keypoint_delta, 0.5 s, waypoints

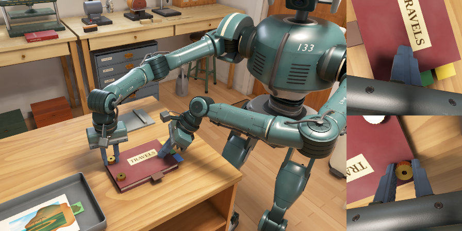R -188 576 625, 0 100 0, -93 0 -36, 24. L -30 576 655, -57 82 -5, -9 0 100, 0. Base. Camera 617, 1 55 84, 100 -1 0

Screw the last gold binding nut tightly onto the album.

R499501499492500484507500520 L499503499502502504503502496 B500500500
